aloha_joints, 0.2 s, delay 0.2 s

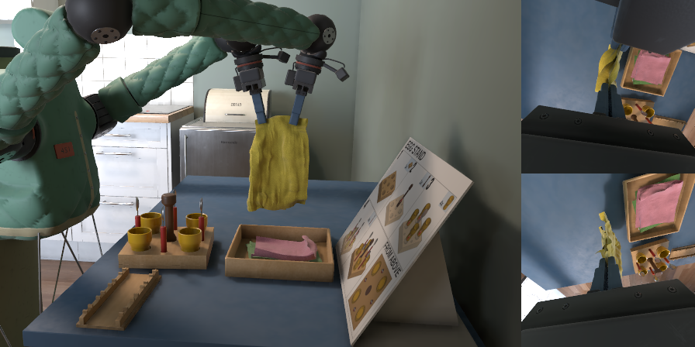R joints 125 23 -116 81 -49 95 42, 813 -76 284, -23 -3 -97, 12 -99 0, 3. L joints 124 19 -102 98 107 -84 84, 735 -85 285, 23 3 -97, 13 -99 0, 2. Torso joints 461. Base. Camera 994 -1276 419, -21 95 -22, 98 22 2
[2.156, 0.328, -1.783, 1.714, 1.870, -1.462, 1.459, 0.02, 2.185, 0.406, -2.026, 1.415, -0.847, 1.666, 0.735, 0.03, 0.461, 0.000, 0.000, 0.000]

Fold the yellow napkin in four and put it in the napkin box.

[2.156, 0.328, -1.783, 1.714, 1.870, -1.462, 1.458, 0.00, 2.185, 0.406, -2.026, 1.415, -0.847, 1.666, 0.735, 0.05, 0.461, 0.000, 0.000, 0.000]
